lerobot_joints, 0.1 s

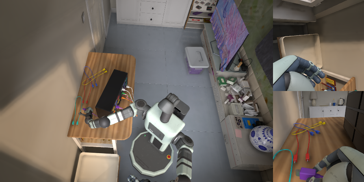R joints 93 19 -32 78 30 -25 152, 319 -673 57, 15 -74 -65, -98 -20 0, 2, tips 12 28 105, 14 49 106, 6 38 52, -9 36 47. L joints 121 25 2 115 -49 -1 59, 467 61 187, 3 -100 8, -50 5 87, 24, tips 12 -21 104, 18 -58 106, 3 -57 105, -10 -58 102. Torso joints 713. Base. Camera 645 180 1658, -43 -34 -83, -68 73 5
{"right_j1.pos": 93.0, "right_j2.pos": 18.8, "right_j3.pos": -31.8, "right_j4.pos": 77.9, "right_j5.pos": 29.6, "right_j6.pos": -24.6, "right_j7.pos": 151.8, "right_grip.pos": 3, "right_thumb_x.pos": 12.4, "right_thumb_y.pos": 28.2, "right_thumb_z.pos": 104.6, "right_index_x.pos": 14.5, "right_index_y.pos": 48.6, "right_index_z.pos": 105.6, "right_middle_x.pos": 5.5, "right_middle_y.pos": 37.8, "right_middle_z.pos": 52.5, "right_ring_x.pos": -9.0, "right_ring_y.pos": 35.9, "right_ring_z.pos": 46.9, "left_j1.pos": 120.8, "left_j2.pos": 24.5, "left_j3.pos": 1.7, "left_j4.pos": 115.2, "left_j5.pos": -49.1, "left_j6.pos": -1.4, "left_j7.pos": 59.1, "left_grip.pos": 29, "left_thumb_x.pos": 12.5, "left_thumb_y.pos": -21.4, "left_thumb_z.pos": 104.1, "left_index_x.pos": 17.6, "left_index_y.pos": -57.9, "left_index_z.pos": 105.6, "left_middle_x.pos": 3.5, "left_middle_y.pos": -57.3, "left_middle_z.pos": 105.1, "left_ring_x.pos": -10.4, "left_ring_y.pos": -57.8, "left_ring_z.pos": 102.2, "t1.pos": 713.3, "forward.pos": 0.0, "left.pos": 0.0, "turn_left.pos": 0.0}

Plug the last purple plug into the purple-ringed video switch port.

{"right_j1.pos": 93.4, "right_j2.pos": 18.5, "right_j3.pos": -31.9, "right_j4.pos": 78.6, "right_j5.pos": 29.4, "right_j6.pos": -24.0, "right_j7.pos": 151.3, "right_grip.pos": 1, "right_thumb_x.pos": 13.9, "right_thumb_y.pos": 43.3, "right_thumb_z.pos": 99.5, "right_index_x.pos": 15.7, "right_index_y.pos": 32.9, "right_index_z.pos": 99.5, "right_middle_x.pos": 5.5, "right_middle_y.pos": 37.8, "right_middle_z.pos": 52.4, "right_ring_x.pos": -9.1, "right_ring_y.pos": 36.0, "right_ring_z.pos": 46.8, "left_j1.pos": 120.8, "left_j2.pos": 24.5, "left_j3.pos": 1.7, "left_j4.pos": 115.2, "left_j5.pos": -49.1, "left_j6.pos": -1.4, "left_j7.pos": 59.1, "left_grip.pos": 29, "left_thumb_x.pos": 12.6, "left_thumb_y.pos": -21.1, "left_thumb_z.pos": 104.1, "left_index_x.pos": 17.6, "left_index_y.pos": -57.8, "left_index_z.pos": 105.6, "left_middle_x.pos": 3.5, "left_middle_y.pos": -57.5, "left_middle_z.pos": 105.1, "left_ring_x.pos": -10.4, "left_ring_y.pos": -57.8, "left_ring_z.pos": 102.2, "t1.pos": 713.4, "forward.pos": 0.0, "left.pos": 0.0, "turn_left.pos": 0.0}
